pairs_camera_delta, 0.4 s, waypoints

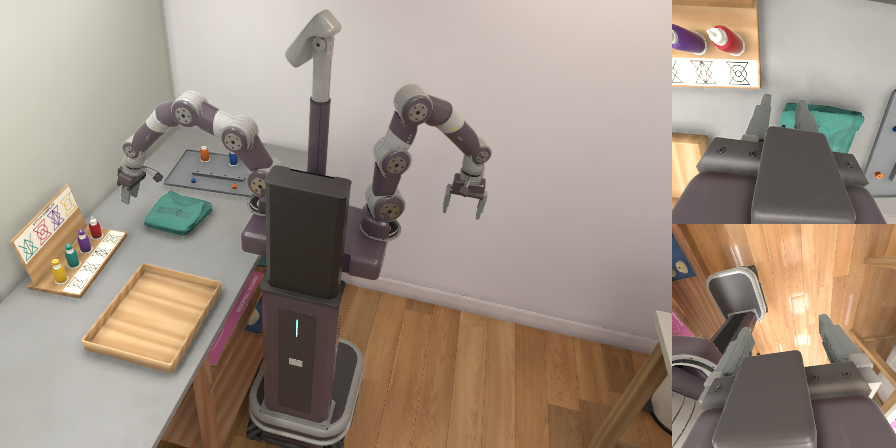R 401 -41 1743, -7 78 63, 97 20 -14, 94. L -722 -95 1911, -33 69 64, 31 -56 77, 36. Base. Camera 1316, 7 -77 -63

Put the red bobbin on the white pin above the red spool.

R: position x=+0 y=+0 z=+0 rotation rx=+0.0 ry=-0.1 rz=+0.1 | L: position x=+90 y=-75 z=+103 rotation rx=-0.6 ry=+13.0 rz=+8.6 | base forward=+0 left=+0 turn_left=+0.0
